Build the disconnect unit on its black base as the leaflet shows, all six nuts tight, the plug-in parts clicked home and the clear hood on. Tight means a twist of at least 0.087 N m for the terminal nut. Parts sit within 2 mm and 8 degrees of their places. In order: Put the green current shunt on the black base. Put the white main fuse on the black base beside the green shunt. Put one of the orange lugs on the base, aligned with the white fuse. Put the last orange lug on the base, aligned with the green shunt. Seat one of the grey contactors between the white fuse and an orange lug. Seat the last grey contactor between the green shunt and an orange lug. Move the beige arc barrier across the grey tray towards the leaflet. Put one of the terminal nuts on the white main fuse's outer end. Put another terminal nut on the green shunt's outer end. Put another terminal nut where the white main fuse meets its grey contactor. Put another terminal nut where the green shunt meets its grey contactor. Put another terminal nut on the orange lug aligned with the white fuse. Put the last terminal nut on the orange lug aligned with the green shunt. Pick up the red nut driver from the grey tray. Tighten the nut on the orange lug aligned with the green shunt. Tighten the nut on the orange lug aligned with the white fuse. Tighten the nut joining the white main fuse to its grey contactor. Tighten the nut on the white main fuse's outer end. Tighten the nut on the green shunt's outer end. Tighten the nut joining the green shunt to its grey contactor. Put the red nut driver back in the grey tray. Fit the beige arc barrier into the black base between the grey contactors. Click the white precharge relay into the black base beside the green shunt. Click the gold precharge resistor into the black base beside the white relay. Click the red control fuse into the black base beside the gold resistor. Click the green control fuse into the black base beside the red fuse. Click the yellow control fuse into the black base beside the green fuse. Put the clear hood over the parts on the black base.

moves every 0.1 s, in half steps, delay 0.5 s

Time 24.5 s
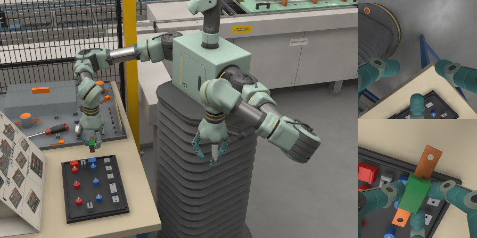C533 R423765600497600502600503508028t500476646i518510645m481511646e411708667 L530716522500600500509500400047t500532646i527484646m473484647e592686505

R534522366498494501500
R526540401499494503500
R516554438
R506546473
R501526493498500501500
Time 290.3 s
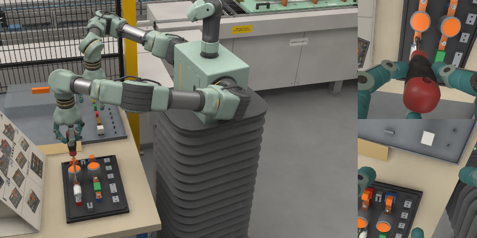C533 R422735638500600500600500500103t500440646i552530647m449530647e426678708 L411731563500600500572500569024t500526647i519492647m492489644e475665531

L504498499500336500500
L504498499500336500500m516514488
L504498499500334500500
L504498499501336502500
L504498499500334500500
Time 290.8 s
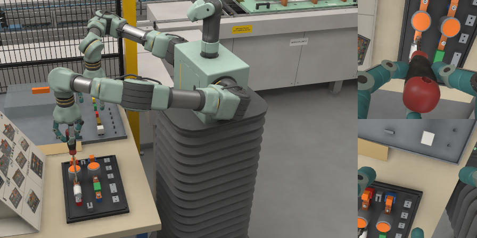C533 R422735638500600500600500500103t500440646i552530647m449530647e426678708 L411730563500600500536500593024t500526647i519492647m492489644e474665531

L504496499500336500500
L504496499500334500500
L504496499500336500500
L504496499500334500500
L503496498500336500500
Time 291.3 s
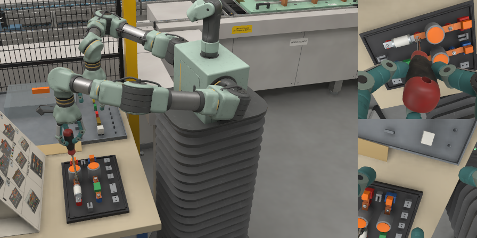C533 R421735638500600500600500500103t500440646i552530647m449530647e426678708 L411730563500600500433500574024t500526647i519492647m492489644e474666530

L503496498498334501500
L504498499500334500500i474523479m515515489
L504498499500334500500
L504498499500336500500e493524500
L503496498500336500500
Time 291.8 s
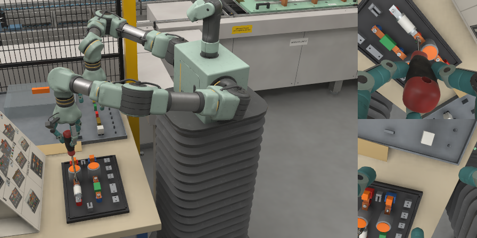C533 R421735638500600500600500500103t500440646i552530647m449530647e426678708 L411730563500600500401500483024t500526647i519492647m492489644e474667530

L503496498500336500500
L504498499500334500500
L504498499500334500500
L504498499500334500500
L504496499500344500500
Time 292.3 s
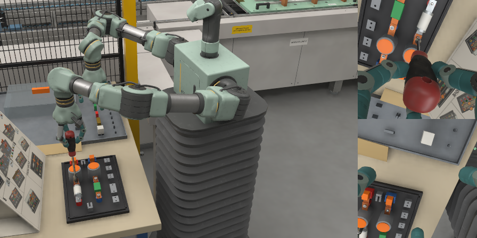C533 R422735638500600500600500500103t500440646i552530647m449530647e426678708 L411730563501600500483500401024t500527647i519493647m492489644e473671529

L504496499500384500500
hold
Lt500472486m514514490
Lt500475487i477521482m511513492
Lt500479491i482519487m506510496
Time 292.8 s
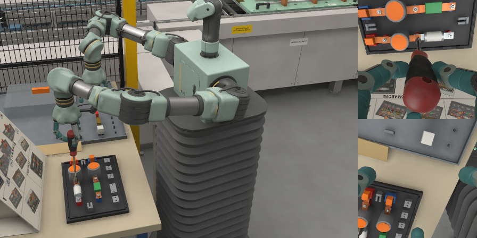C533 R422735638500600500600500500103t500440646i552530647m449530647e426678708 L411730563500600500581500442024t500527647i519493647m492489644e473674528

hold
L504498499
L503500501t500478490
L502502503t500477490
L501506502
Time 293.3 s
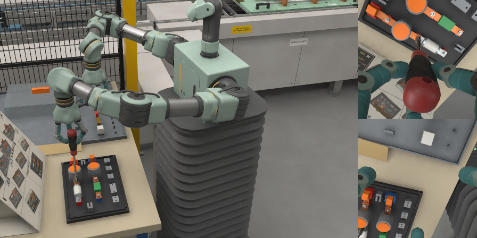C533 R422735638500600500600500500103t500440646i552530647m449530647e426678708 L411730563500600500597500478025t500527647i519493647m491490644e473675528

L503508501500524500500
L504506499500570500500
L504506499500614500500t500476489i480520485m510511493
L502506499500642500500t500474487i477521482m513513490
L502506499500652500500t500472485i474522479m515514488
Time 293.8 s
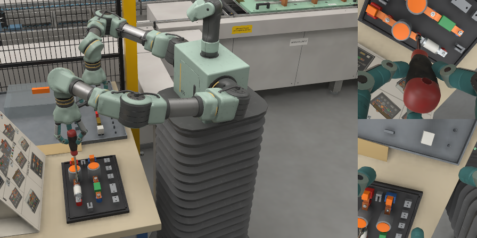C533 R422735638500600500600500500103t500440646i552530647m449530647e426678708 L411730563500600500597500477025t500527647i519493647m490490645e473675529

L503504498500656500500m515514489
L503504498500656500500t500472486
L505504497500658500500i475522480m514514490
L505504497500658500500
L505504497500658500500
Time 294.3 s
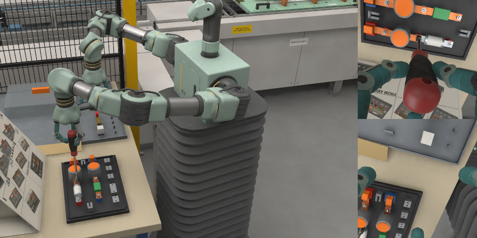C533 R422735638500600500600500500103t500440646i552530647m449530647e426678708 L411731564501600500570500429024t500527647i519493647m491490644e473673529

L505504497500658500500
L506504498500658500500
L504504499500658500500
L504504499500658500500
L504504499502656499500
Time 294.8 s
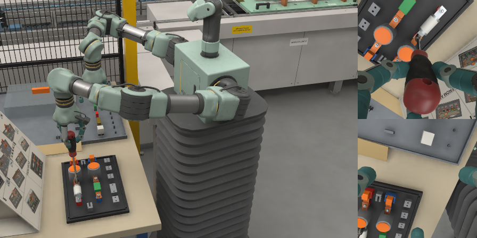C533 R422735638500600500600500500103t500440646i552530647m449530647e426678708 L411731563501600499473500404024t500527646i519493647m491490644e473670530

L504504499502656499500
L504504499502656499500
L504504499500658500500
L504504499500658500500
L504502499500658500500
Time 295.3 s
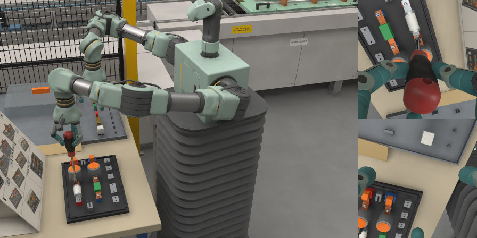C533 R422735638500600500600500500103t500440646i552530647m449530647e426678708 L411731563500600499403500476024t500527646i519493647m491490644e474667530

L504502499502658499500
L504502499502658499500
L504502499500658500500
L504502499500658500500
L504502499500658500500
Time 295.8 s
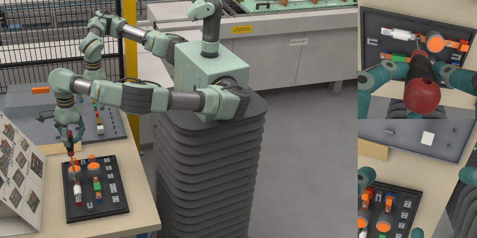C533 R422735638500600500600500500103t500440646i552530647m449530647e426678708 L411731563499600499431500572024t500527646i519493647m491490644e474666531

L504502499500658500500
L504500499500624500500m513514491
L504494499500566500500
L504492499499490498500
L504492499500420500500
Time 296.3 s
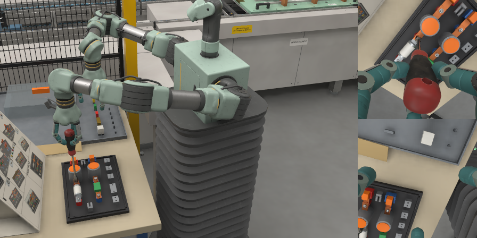C533 R422735638500600500600500500103t500440646i552530647m449530647e426678708 L411731563499600500518500598024t500527646i519493647m491490644e474665531

L504492499500374500500
L504494499500348500500e496514501
L504496499500340500500
L504498499500336500500
L504498499500334500500
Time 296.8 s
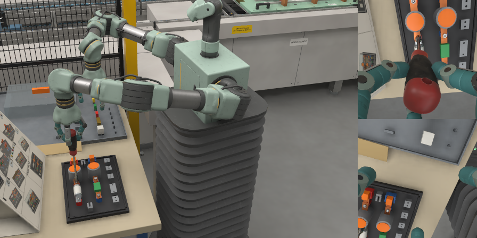C533 R421735638500600500600500500103t500440646i552530647m449530647e426678708 L411731563500600500574500567024t500527646i519493647m491490644e475664531

L504496499500334500500i476523480m513514490
L504496499500334500500
L504496499500336500500
L504498499500336500500
L504498499498336501500
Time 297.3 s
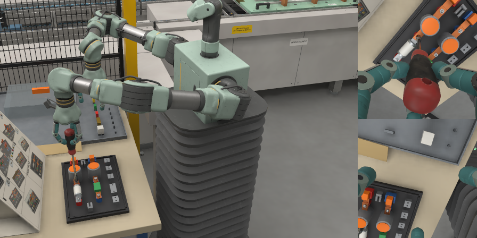C533 R422735638500600500600500500103t500440646i552530647m449530647e426678708 L411730563500600500482500598024t500527646i519493647m491490644e474665531

L504498499498334501500
L504496499500334500500
L504496499500334500500
L503496498500336500500
L503498498500336500500e493522500
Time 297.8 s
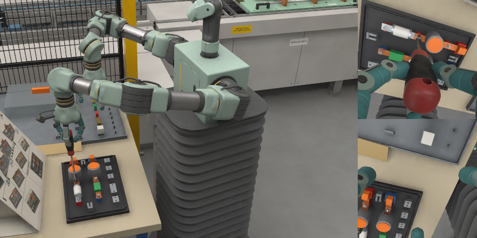C533 R422735638500600500600500500103t500440646i552530647m449530647e426678708 L411730563500600500404500527024t500527646i519493647m491490644e474667530

L504498499500336500500
L504498499500334500500
L504496499500334500500
L503496498500334500500
L504498499500334500500
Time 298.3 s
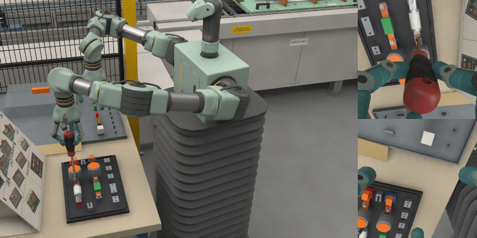C533 R422735638500600500600500500103t500440646i552530647m449530647e426678708 L411730563501600500434500425024t500527646i519493647m491490644e474668530

L503496498500336500500
L504498499500336500500
L504496499500362500500
L504498499500408500500i476523481m512514491
hold
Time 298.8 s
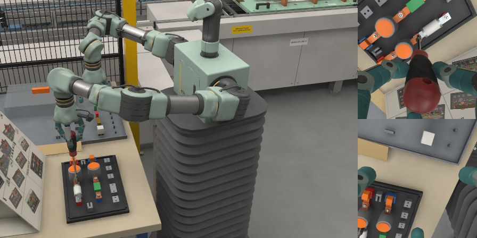C533 R422735638500600500600500500103t500440646i552530647m449530647e426678708 L411730563501600500538500408024t500527646i519493647m491490644e473672529

hold
hold
hold
L499498498
L496500498
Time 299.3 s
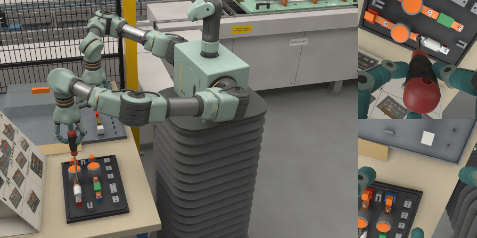C533 R421735638500600500600500500103t500440646i552530647m449530647e426678708 L411730563500600501597500475024t500527646i519493647m491490644e473674528

L494504499
L497506499500508500500
L502506499500548500500
L504504499500592500500
L504504499500630500500
